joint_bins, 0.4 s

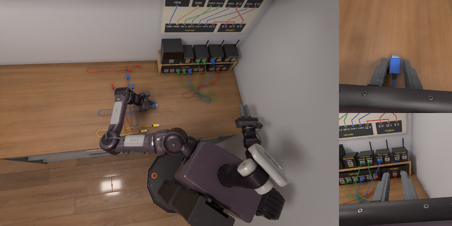R joints 2 30 -34 135 1 -34 25, 489 1 260, 83 56 -9, 56 -83 1, 20. L joints -57 49 51 97 -71 22 11, 285 467 18, 45 -54 -71, -77 -64 0, 29. Torso joints 642. Base. Camera -105 256 1149, 34 8 -94, 54 -83 12

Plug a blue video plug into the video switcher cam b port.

128 128 128 128 128 128 128 47 128 129 127 128 128 127 127 0 128 128 128 128
